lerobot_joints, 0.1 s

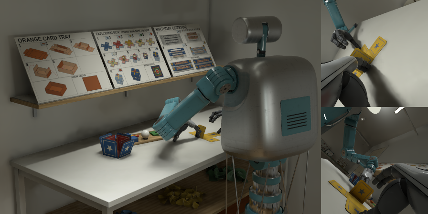R joints 78 37 -122 71 28 64 36, 452 -79 45, -1 81 -59, -1 59 81, 68, tips 15 6 125, 21 89 126, 4 90 125. L joints 39 35 -45 105 65 -69 -48, 451 117 5, 18 4 -98, -2 100 3, 96, tips 15 28 114, 21 -121 114, 4 -121 115. Torso joints 282. Base. Camera -1413 1514 740, 81 -54 -24, -55 -83 1
{"right_j1.pos": 78.4, "right_j2.pos": 36.7, "right_j3.pos": -121.9, "right_j4.pos": 71.5, "right_j5.pos": 28.2, "right_j6.pos": 64.0, "right_j7.pos": 36.0, "right_grip.pos": 71, "right_thumb_x.pos": 15.2, "right_thumb_y.pos": 6.3, "right_thumb_z.pos": 124.7, "right_index_x.pos": 21.1, "right_index_y.pos": 89.3, "right_index_z.pos": 125.6, "right_middle_x.pos": 4.4, "right_middle_y.pos": 89.7, "right_middle_z.pos": 125.2, "left_j1.pos": 39.1, "left_j2.pos": 35.4, "left_j3.pos": -44.9, "left_j4.pos": 104.7, "left_j5.pos": 64.6, "left_j6.pos": -69.0, "left_j7.pos": -48.4, "left_grip.pos": 100, "left_thumb_x.pos": 14.7, "left_thumb_y.pos": 27.8, "left_thumb_z.pos": 113.7, "left_index_x.pos": 21.2, "left_index_y.pos": -121.3, "left_index_z.pos": 114.1, "left_middle_x.pos": 3.6, "left_middle_y.pos": -121.5, "left_middle_z.pos": 115.2, "t1.pos": 282.3, "forward.pos": 0.0, "left.pos": 0.0, "turn_left.pos": 0.0}

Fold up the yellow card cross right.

{"right_j1.pos": 78.2, "right_j2.pos": 36.7, "right_j3.pos": -121.4, "right_j4.pos": 71.6, "right_j5.pos": 28.4, "right_j6.pos": 64.2, "right_j7.pos": 35.7, "right_grip.pos": 76, "right_thumb_x.pos": 15.2, "right_thumb_y.pos": 2.2, "right_thumb_z.pos": 123.7, "right_index_x.pos": 21.1, "right_index_y.pos": 89.5, "right_index_z.pos": 125.6, "right_middle_x.pos": 4.4, "right_middle_y.pos": 89.5, "right_middle_z.pos": 125.5, "left_j1.pos": 39.5, "left_j2.pos": 35.0, "left_j3.pos": -45.6, "left_j4.pos": 104.4, "left_j5.pos": 63.6, "left_j6.pos": -69.7, "left_j7.pos": -47.8, "left_grip.pos": 100, "left_thumb_x.pos": 14.2, "left_thumb_y.pos": 28.1, "left_thumb_z.pos": 113.6, "left_index_x.pos": 21.5, "left_index_y.pos": -120.9, "left_index_z.pos": 114.4, "left_middle_x.pos": 3.8, "left_middle_y.pos": -121.7, "left_middle_z.pos": 115.1, "t1.pos": 281.9, "forward.pos": 0.0, "left.pos": 0.1, "turn_left.pos": 0.0}
